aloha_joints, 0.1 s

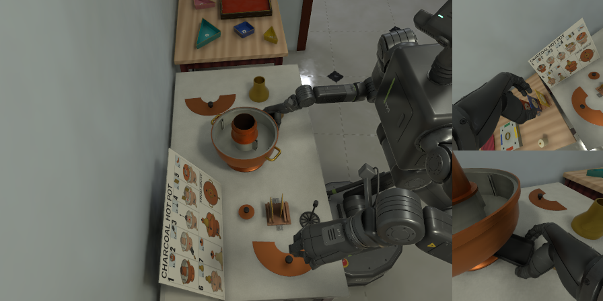R joints -12 19 0 113 12 -50 61, 419 -264 747, 34 47 -82, 78 -63 -3, 71, tips 15 3 124, 24 89 125, 6 89 125, -10 42 57, -22 42 51. L joints 10 109 16 107 103 -72 23, 397 423 1202, 0 -1 -100, -100 0 0, 36, tips 15 -21 124, 24 -72 126, 6 -73 125, -10 -40 65, -21 -39 59. Torso joints 305. Base. Camera 547 658 1932, 3 -57 -82, -100 3 -6
[0.178, 1.908, 0.288, 1.867, 1.799, -1.264, 0.394, 0.38, 0.015, -0.021, 0.124, 0.024, -0.072, 0.126, 0.006, -0.073, 0.125, -0.010, -0.040, 0.065, -0.021, -0.039, 0.059, -0.217, 0.338, 0.003, 1.967, 0.201, -0.870, 1.067, 0.74, 0.015, 0.003, 0.124, 0.024, 0.089, 0.125, 0.006, 0.089, 0.125, -0.010, 0.042, 0.057, -0.022, 0.042, 0.051, 0.305, 0.000, 0.000, 0.000]

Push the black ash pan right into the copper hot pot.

[0.178, 1.908, 0.288, 1.867, 1.799, -1.264, 0.394, 0.37, 0.015, -0.021, 0.124, 0.024, -0.071, 0.126, 0.006, -0.073, 0.125, -0.010, -0.040, 0.065, -0.021, -0.039, 0.059, -0.217, 0.338, 0.003, 1.967, 0.202, -0.870, 1.066, 0.88, 0.015, -0.002, 0.124, 0.024, 0.095, 0.125, 0.006, 0.097, 0.125, -0.010, 0.040, 0.065, -0.021, 0.040, 0.057, 0.305, 0.000, 0.000, 0.000]
